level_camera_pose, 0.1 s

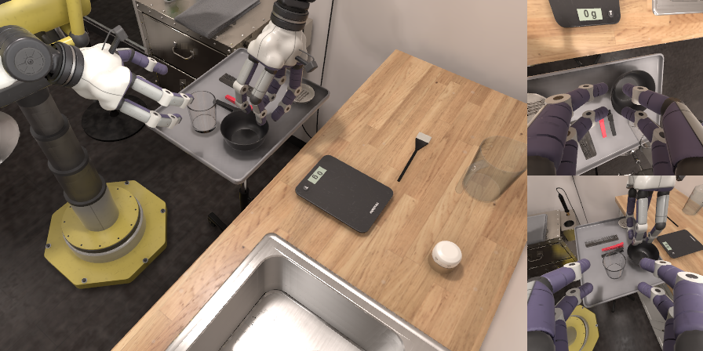R -234 706 792, 61 66 43, 58 0 -82, 104, tips 30 -65 235, 29 65 235, -29 65 235, -29 -65 235. L 2 796 829, -24 94 -22, -70 -33 -64, 29, tips 29 27 235, 29 -28 235, -29 -28 235, -29 28 235. Camera 939, 1 80 61, 100 -1 0
R442677448561566543558500418104t500500500i500500500m500500500r500500500 L500699457476594478430467436029t500500500i500500500m500500500r500500500

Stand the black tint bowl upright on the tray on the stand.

L503688459476595478430467436029i500501500
